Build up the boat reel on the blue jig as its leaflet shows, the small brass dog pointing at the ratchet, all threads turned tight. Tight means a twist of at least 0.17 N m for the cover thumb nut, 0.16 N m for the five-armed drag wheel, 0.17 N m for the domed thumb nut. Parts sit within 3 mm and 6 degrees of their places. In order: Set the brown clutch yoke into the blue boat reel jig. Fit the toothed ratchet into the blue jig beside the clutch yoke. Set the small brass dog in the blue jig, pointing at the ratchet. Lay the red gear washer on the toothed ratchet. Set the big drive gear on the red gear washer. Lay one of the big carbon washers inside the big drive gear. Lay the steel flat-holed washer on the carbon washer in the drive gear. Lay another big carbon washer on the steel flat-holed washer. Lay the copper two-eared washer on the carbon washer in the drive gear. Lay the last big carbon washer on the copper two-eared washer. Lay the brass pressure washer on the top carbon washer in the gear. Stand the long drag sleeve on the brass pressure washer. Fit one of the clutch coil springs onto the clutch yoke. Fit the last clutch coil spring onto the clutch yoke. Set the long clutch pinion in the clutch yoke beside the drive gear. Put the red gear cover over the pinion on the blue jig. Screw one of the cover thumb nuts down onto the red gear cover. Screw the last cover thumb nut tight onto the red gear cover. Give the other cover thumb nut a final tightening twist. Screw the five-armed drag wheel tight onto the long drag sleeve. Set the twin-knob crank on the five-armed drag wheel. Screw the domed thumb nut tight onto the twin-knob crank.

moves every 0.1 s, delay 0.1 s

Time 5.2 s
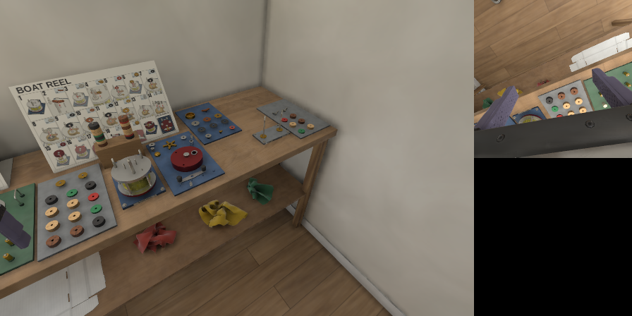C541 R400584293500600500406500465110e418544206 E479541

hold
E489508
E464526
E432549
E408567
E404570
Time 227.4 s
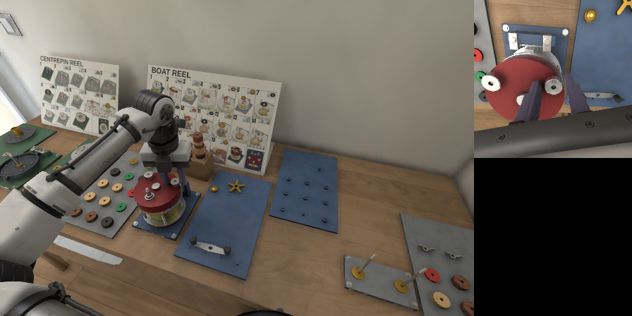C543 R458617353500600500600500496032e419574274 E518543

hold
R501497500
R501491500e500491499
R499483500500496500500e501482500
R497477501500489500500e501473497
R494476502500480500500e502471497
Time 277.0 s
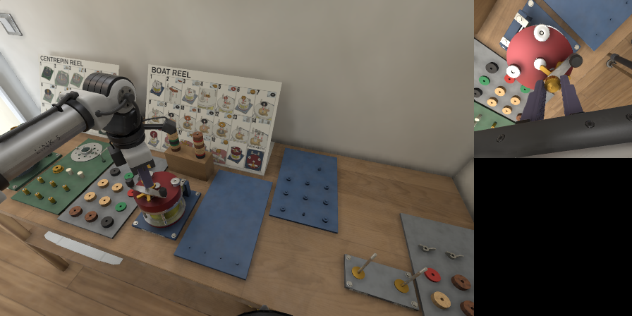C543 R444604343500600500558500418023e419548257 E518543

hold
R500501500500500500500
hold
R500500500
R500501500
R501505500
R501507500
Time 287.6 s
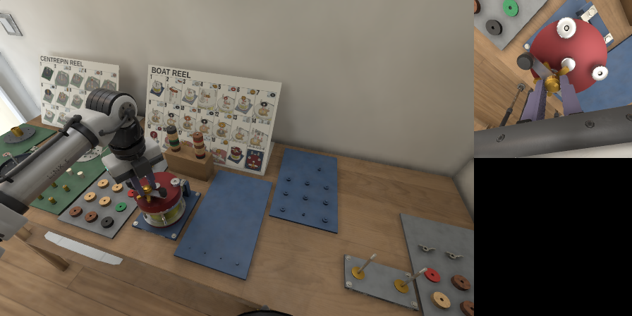C543 R444610342500600500580500560021e416565257 E518543

R499500500500532500500
R499500500500512500500
hold
hold
R499500500500499500510
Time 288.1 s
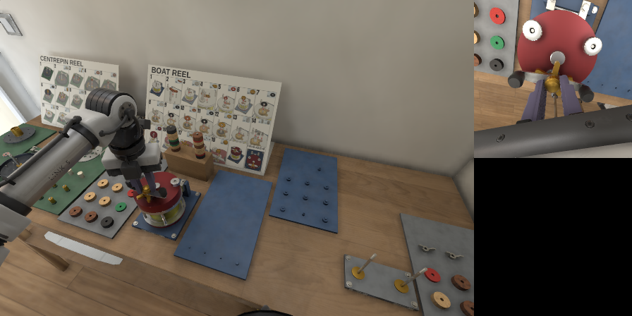C543 R444610342500600500599500514021e415567258 E518543

R499500500500499500509
hold
R500500500
R501500500500496500500
R501500500500477500500e500494497
R500500500500455500500
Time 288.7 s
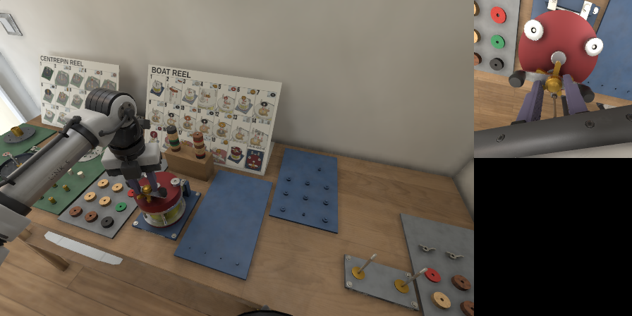C543 R444610342500600500599500516030e416567258 E518543

R500500500500445500500e501490498
R500500501500444500500
R500500500500444500500e501490497
R500500500500444500500
R500500500500444500500e502487498
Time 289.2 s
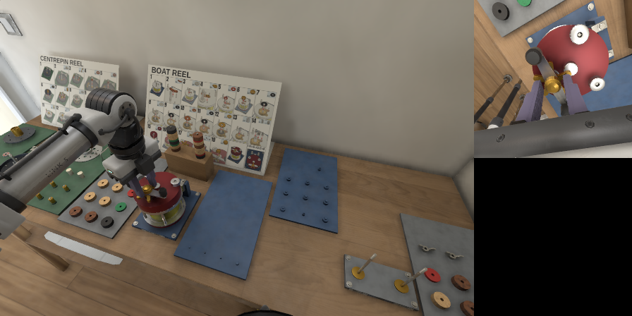C543 R444610342500600500544500590030e416562257 E518543

R500500501500444500500
R500500500500444500500e502488498
R500500500500444500500
R500500499500444500500e503486498
R500500500500444500500
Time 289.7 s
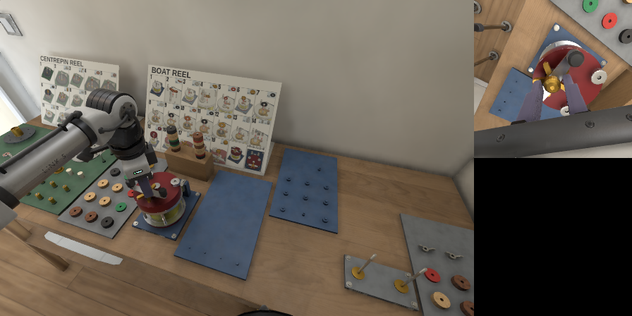C543 R444610342500600500444500583030e417556256 E518543

R500500500500444500500e504485499
R500499501500444500500
R500500500500444500500e505484500
R500500500500444499500
R500500499500443499500e500501499
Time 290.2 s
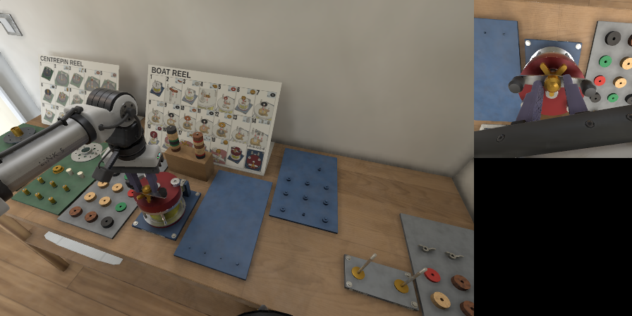C543 R444610342500600500400500493030e419548255 E518543

R500500500500443500500
R500500500500444500500e499502500
R500500500500444500500e499502500
R500500500500444500500
R500500500500444500500e500500499
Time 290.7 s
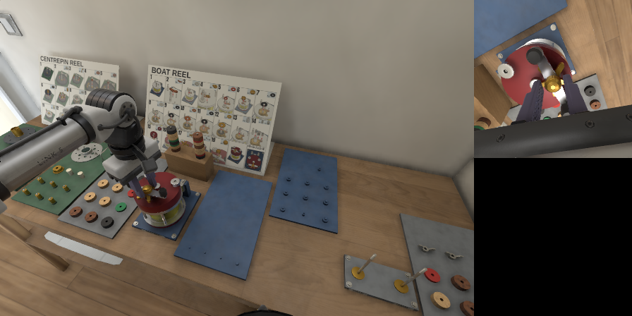C543 R444610342500600500457500410030e419548255 E518543

R500500500500444500500
R500500500500448500500
R500500500500467500500
hold
hold
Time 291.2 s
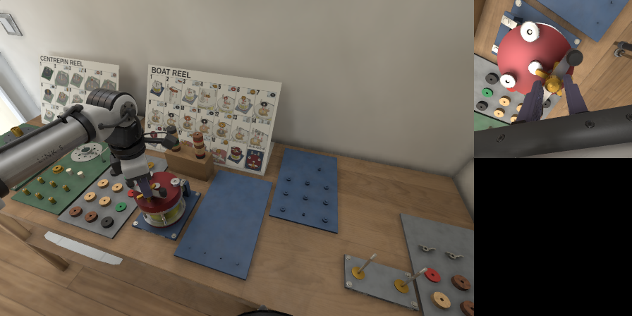C543 R444610342500600500544500410030e420545255 E518543

R500500500500500500500
hold
R500500500500500500470
hold
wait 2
R500500501500504500500
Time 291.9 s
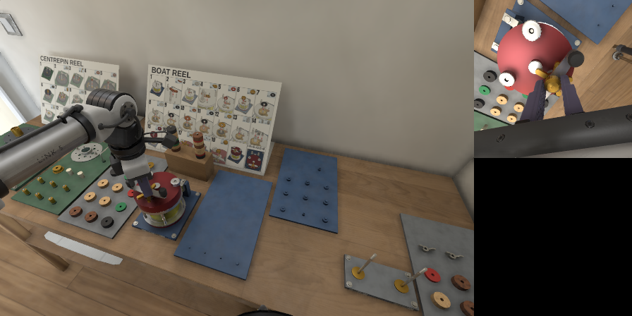C543 R444610342500600500546500411023e420545255 E518543

R500500500500523500500
R500500500500544500500
R500500500500554500500e495516501
R500500500500556500500
R500500500500556500500e496515501
